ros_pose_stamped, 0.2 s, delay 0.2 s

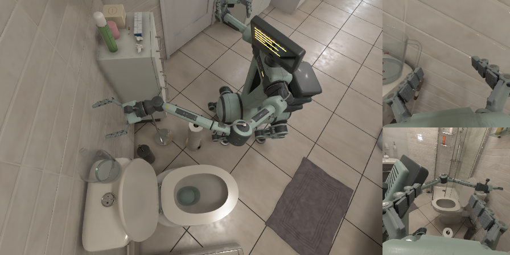R 319 -83 1039, 8 99 -7, 100 -8 -4, 116. L 898 337 889, 97 23 -12, 25 -77 59, 116. Camera 575 661 1518, -6 -41 -91, -100 7 3
right_pose: {position: {x: 0.3192, y: -0.0826, z: 1.0390}, orientation: {x: -0.547, y: -0.485, z: -0.493, w: 0.471}}
right_gripper: {position: 0.1160}
left_pose: {position: {x: 0.8985, y: 0.3372, z: 0.8891}, orientation: {x: 0.679, y: 0.312, z: 0.651, w: 0.133}}
left_gripper: {position: 0.1160}

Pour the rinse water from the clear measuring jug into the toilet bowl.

right_pose: {position: {x: 0.3192, y: -0.0826, z: 1.0392}, orientation: {x: -0.547, y: -0.485, z: -0.493, w: 0.472}}
left_pose: {position: {x: 0.8830, y: 0.3431, z: 0.8636}, orientation: {x: 0.724, y: 0.290, z: 0.624, w: -0.034}}
